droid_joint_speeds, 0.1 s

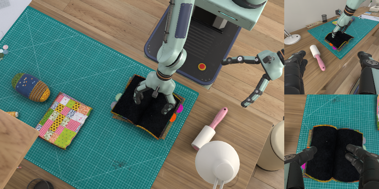R joints -43 60 -28 89 -16 26 116, 705 29 78, 39 0 -92, 3 -100 1, 90, tips 0 -57 177, 15 55 178, -15 56 178. L joints 22 11 -13 139 74 47 -80, 506 281 195, 63 -53 -56, -65 -76 0, 152, tips 0 92 176, 15 -90 178, -15 -90 178. Torso joints 462. Camera 1104 143 1377, -30 -12 -95, -48 88 4

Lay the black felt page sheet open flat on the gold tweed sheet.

[-0.04, -0.13, -0.02, -0.02, -0.03, 0.18, -0.11, 0.41, 0.000, 0.000, 0.000, 0.000, 0.000, 0.000, 0.000, 0.000, 0.000, 0.00, 0.01, 0.00, -0.01, 0.00, 0.00, 0.01, 0.00, 0.000, 0.000, 0.000, 0.000, 0.000, 0.000, 0.000, 0.000, 0.000, 0.000]
